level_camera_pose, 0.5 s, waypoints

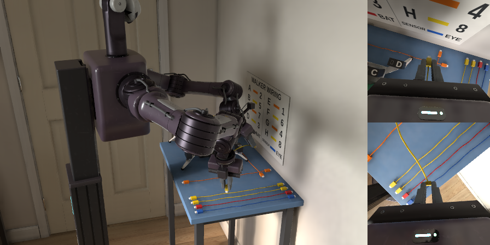R 143 698 1085, 10 96 24, 92 0 -38, 12. L 276 662 1350, 50 83 23, 42 0 -91, 12. Base. Camera 789, -1 38 92, 100 2 0
R536675521510596524592500462012 L569665587550583523542500409012 B500500500

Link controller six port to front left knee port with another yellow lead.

R536654551500590543600501498000 L551650613514598513571499430000
